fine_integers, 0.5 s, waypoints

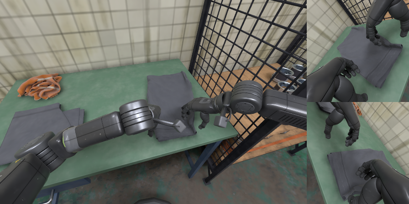R 393 -222 907, 0 0 -100, 77 64 0, 55, tips 15 12 124, 21 81 125, 4 82 125, -12 82 121, -28 84 109. L 392 -61 908, 2 0 -100, -92 39 -2, 55, tips 15 -12 124, 21 -82 125, 4 -81 126, -13 -82 121, -28 -84 109. Base. Head -9 43. Camera 106 -14 1354, 68 -11 -73, -15 -99 1
39262,-22249,90728,-13325,-28396,-48,5473,1503,1192,12429,2066,8127,12505,422,8204,12484,-1227,8229,12138,-2807,8429,10881,39210,-6133,90787,-17243,26086,-200,5497,1463,-1174,12447,2118,-8198,12549,397,-8144,12555,-1268,-8242,12147,-2759,-8424,10937,0,0,0,-1486,7488

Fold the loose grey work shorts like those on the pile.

39256,-23107,86112,-14778,-27775,-188,5548,1509,1128,12430,2059,8066,12507,425,8222,12487,-1223,8249,12140,-2799,8444,10878,38492,-9628,86097,-17468,26036,-19,5530,1465,-1150,12445,2115,-8217,12550,399,-8158,12556,-1265,-8261,12149,-2750,-8473,10937,-8,-5,4,-1459,7488
